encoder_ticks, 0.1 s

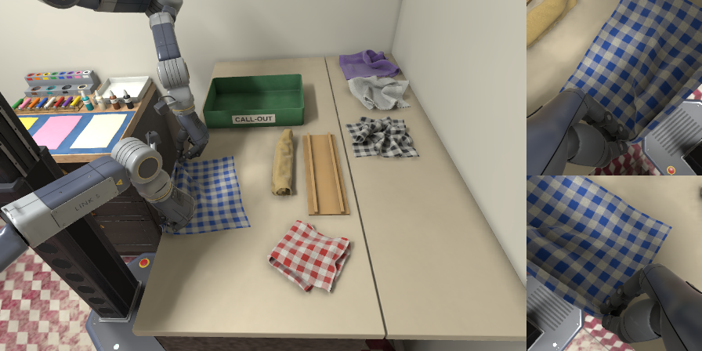R joints 64 46 -112 106 44 -76 45, 313 -123 38, -54 5 -84, 83 19 -52, 0, tips 15 38 125, 24 50 126, 7 53 126, -10 43 56, -22 42 51. L joints 49 63 -120 107 53 -63 64, 306 102 45, -54 -5 -84, -83 20 52, 0, tips 15 -36 126, 25 -48 125, 5 -48 125, -10 -43 56, -22 -42 51. Torso joints 784. Base. Camera 602 -599 641, -8 71 -70, 100 4 -7
2779,2572,769,3255,2549,1179,2565,0,15,38,125,24,50,126,7,53,126,-10,43,56,-22,42,51,2608,2769,679,3271,2647,1331,2774,0,15,-36,126,25,-48,125,5,-48,125,-10,-43,56,-22,-42,51,784,0,0,2048

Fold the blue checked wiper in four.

2779,2573,769,3255,2549,1179,2564,0,16,49,122,23,44,124,6,48,123,-10,43,57,-22,42,52,2608,2768,678,3273,2645,1330,2776,0,17,-59,118,21,-39,122,5,-41,120,-10,-44,56,-21,-41,52,784,0,0,2048
